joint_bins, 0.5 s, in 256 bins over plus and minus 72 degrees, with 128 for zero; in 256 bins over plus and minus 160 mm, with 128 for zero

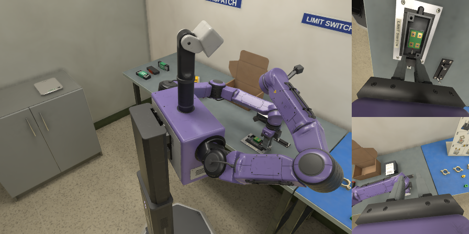R joints 143 54 79 128 64 86 40, 462 -116 388, 75 17 -64, 23 -97 0, 31. L joints 77 9 96 79 39 112 139, 500 -41 40, 0 0 -100, 96 29 0, 25. Torso joints 745. Base. Camera -270 -679 942, 30 72 -62, 92 -39 -2

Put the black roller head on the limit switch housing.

128 128 128 128 128 128 128 85 129 128 128 128 128 129 128 108 128 128 128 128
